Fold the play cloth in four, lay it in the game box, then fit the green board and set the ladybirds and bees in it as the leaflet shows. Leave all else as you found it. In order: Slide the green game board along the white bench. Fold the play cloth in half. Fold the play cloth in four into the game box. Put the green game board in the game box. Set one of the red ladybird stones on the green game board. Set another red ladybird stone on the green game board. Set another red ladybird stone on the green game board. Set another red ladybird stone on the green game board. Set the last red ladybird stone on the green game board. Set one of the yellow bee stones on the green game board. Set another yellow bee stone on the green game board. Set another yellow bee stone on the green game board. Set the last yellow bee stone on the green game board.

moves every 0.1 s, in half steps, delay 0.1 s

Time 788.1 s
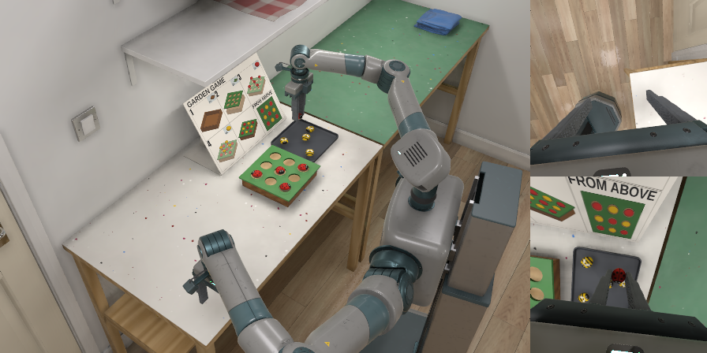C544 R526826671500600501557499582031e610771659 L469806441500600500420500560128e511743367

R435494362e435484490
R435500360e432484488
R435502360e425484484
R438500362e422486482
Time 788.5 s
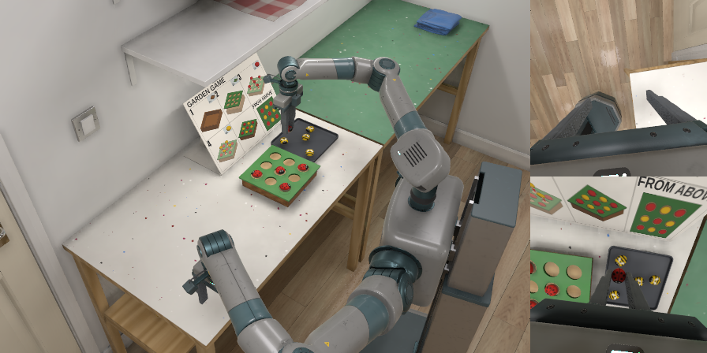C544 R516825651500600501557499582031e602769658 L469806441500600500420500560128e511743367

R441500370e417486478
R452500395e431488479
R466500422
R482500456
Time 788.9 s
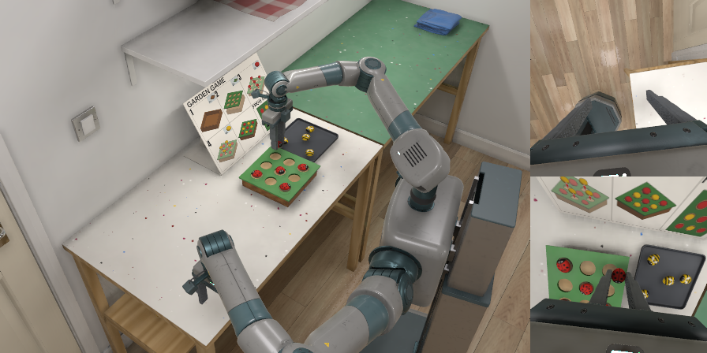C544 R506826628501600501558499582031e587765654 L469806441500600500420500560128e511743367

hold
R499498494
hold
hold
hold
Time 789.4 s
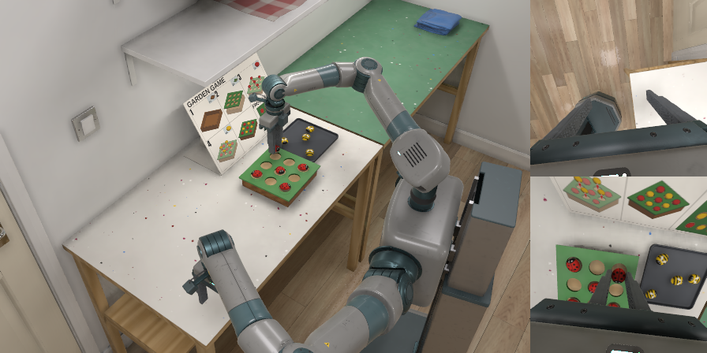C544 R505826626500600500557500582031e586765653 L469806441500600500420500560128e511743367

hold
hold
hold
R503498503
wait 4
R503518500
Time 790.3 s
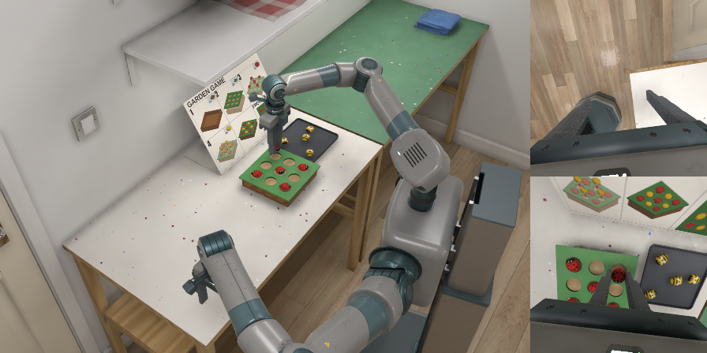C544 R505826626500600500557500582031e586765653 L469806441500600500420500560128e511743367

R503536500
R503544500
R503538500
R503524500
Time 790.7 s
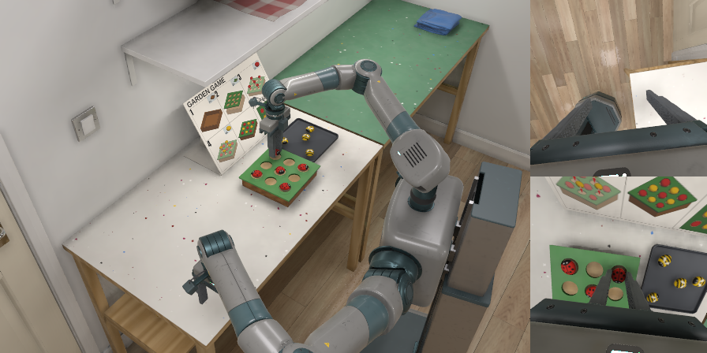C544 R505832626500600500557500582031e586768654 L469806441500600500420500560128e511743367

R503510500500500500510
R503502500500500500508
R501494498
R501472498
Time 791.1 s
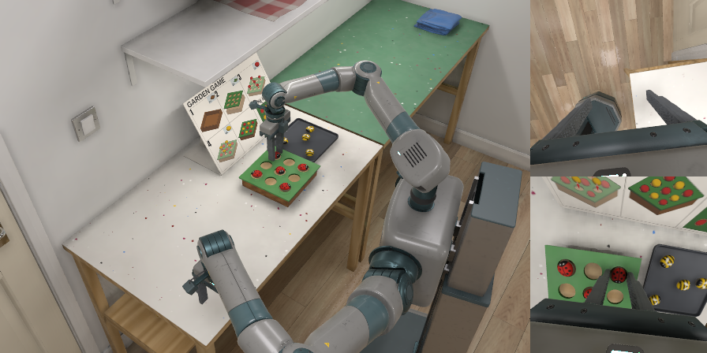C544 R506834626500600500557500582039e586769654 L469806441500600500420500560128e511743367

R504450508
R516452550
R529472597e547496513
R540502633e556512518
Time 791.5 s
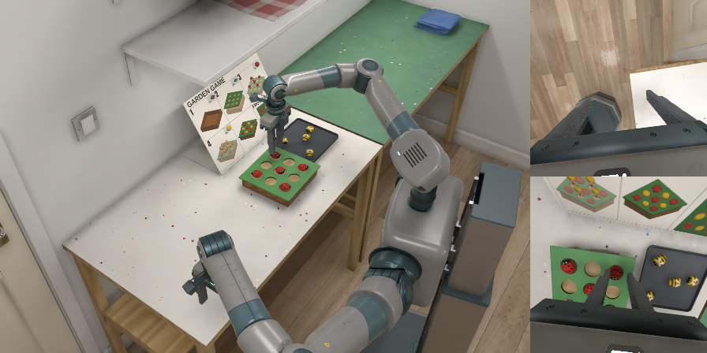C544 R507827633500600500557500582039e589767655 L469806441500600500420500560128e511743367

R543522642e556520518
R538528620e541522513
R528524588
R516514550
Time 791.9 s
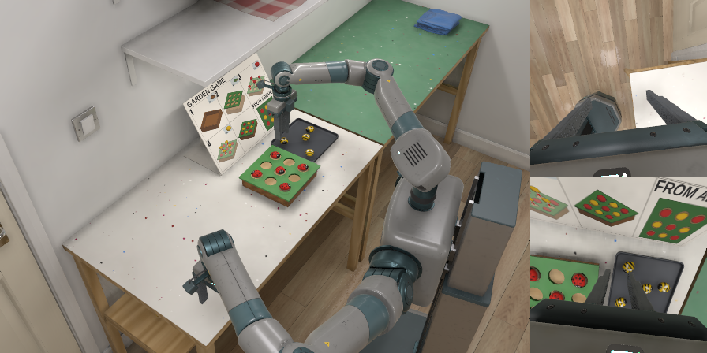C544 R513831653500600499557501582039e597770657 L469806442500600500420500560128e511743367

R508506522
hold
hold
hold
hold
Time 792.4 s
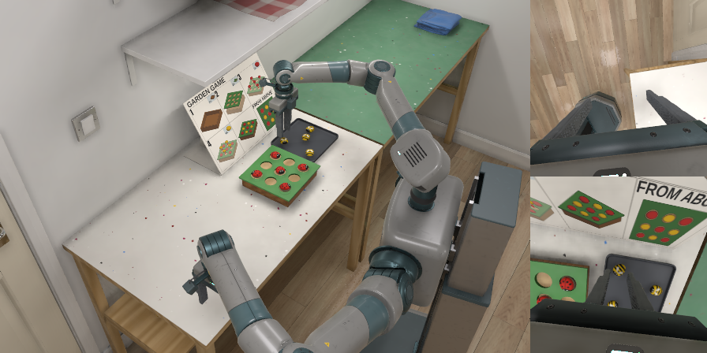C544 R514832657500600500557500582039e599771658 L469806441500600500420500560128e511743367

hold
hold
hold
R500498497
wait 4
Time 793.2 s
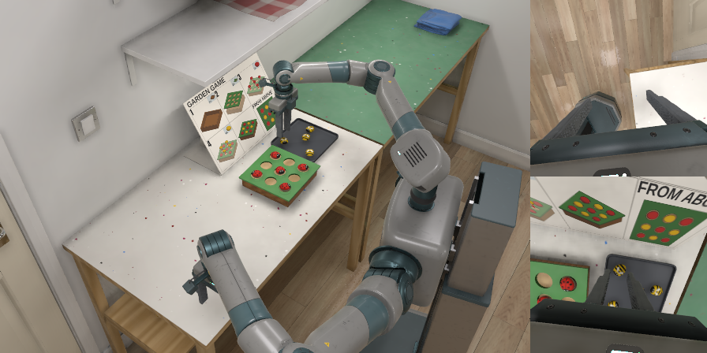C544 R514832657500600500557500582039e599771658 L469806441500600500420500560128e511743367

R503514500500500500503
R504530501500500500504
R504546501
R504552501
R503546500
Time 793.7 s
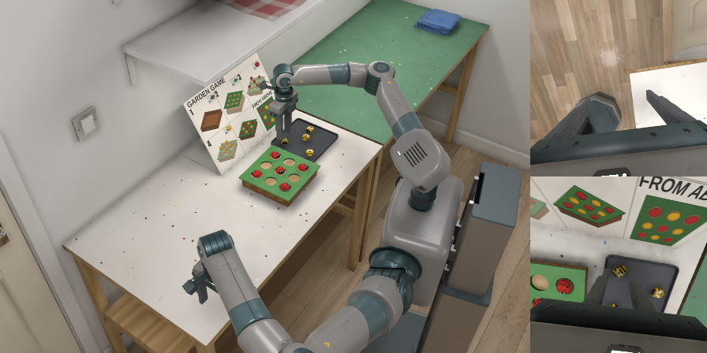C544 R514838657501600500557500582043e599774658 L469806441500600500420500560128e511743367

R503534500
R501518498
R500508500500500503481
hold
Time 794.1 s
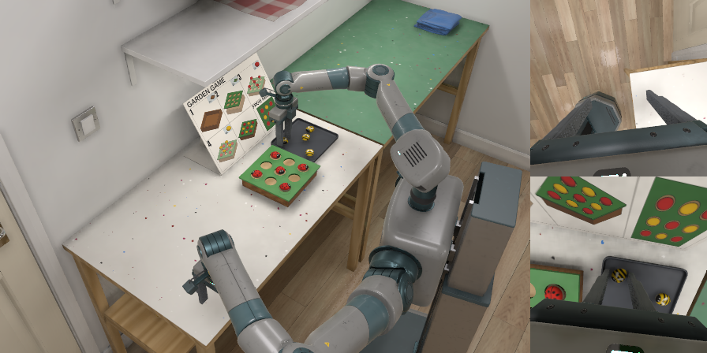C544 R514843657501600500557500582043e599776658 L469806441500600500420500560128e511743367

hold
R501498498500500500500
R501494498
R501472498
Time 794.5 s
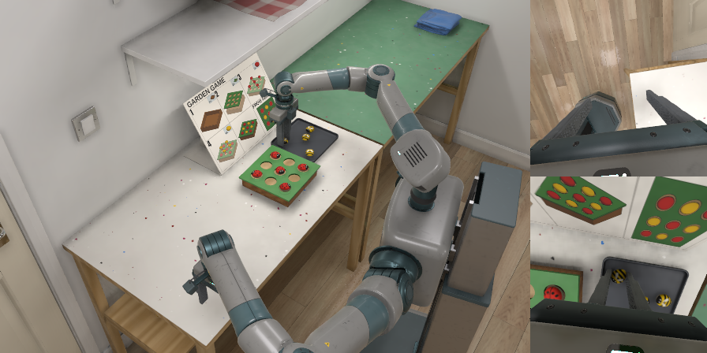C544 R514844658500600500557500582033e600776658 L469806441500600500420500560128e511743367

R501444496
R498410480e485460493
R492394457
R484414413
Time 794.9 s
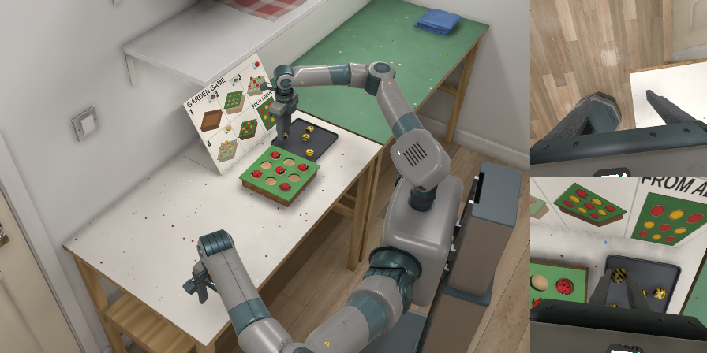C544 R514834656500600500558500582033e599773658 L469806442500600500420500560128e511743367

R474452375
R470484352e440476481
R466496344
R469500341
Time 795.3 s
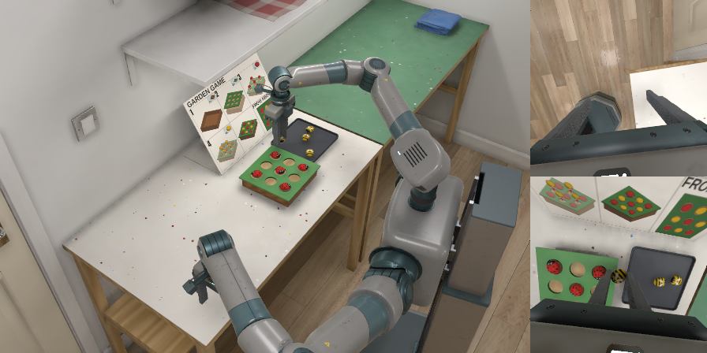C544 R508825632500600501557499582033e590766655 L469806441500600500420500560128e511743367

R467500340
R467500343e410480461
R469500349e407482456
R476500376e424482460
